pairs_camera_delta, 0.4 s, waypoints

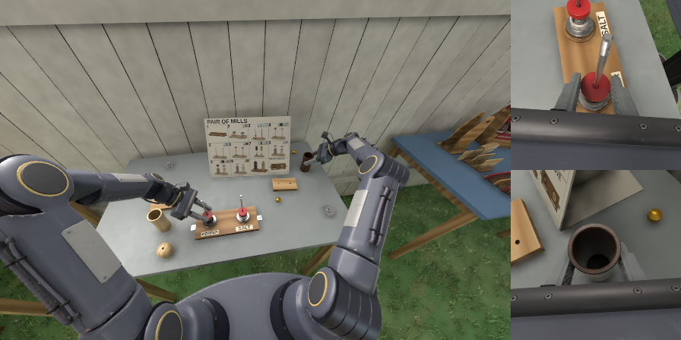R 275 -55 899, -66 30 69, 36 -69 63, 51. L -192 173 672, 70 54 47, -11 73 -68, 38. Base. Camera 697, 0 -68 -73

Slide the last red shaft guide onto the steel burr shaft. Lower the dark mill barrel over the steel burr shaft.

R: position x=+0 y=+0 z=+0 rotation rx=-0.2 ry=-0.2 rz=+0.0 grip=-10 | L: position x=+0 y=+7 z=+7 rotation rx=-0.2 ry=-0.3 rz=-0.2 grip=-10 | base forward=+0 left=+0 turn_left=+0.0
